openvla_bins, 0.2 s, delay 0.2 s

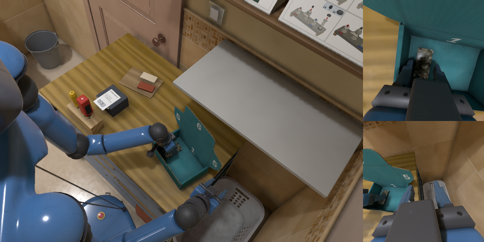R 133 248 1042, 52 -19 83, 73 60 -31, 52. L -48 126 1325, 20 36 91, 56 72 -41, 54. Base. Camera 1241, 7 -52 -85

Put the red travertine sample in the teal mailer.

128 128 128 128 128 128 142 122 108 117 131 133 126 147 128 128 128
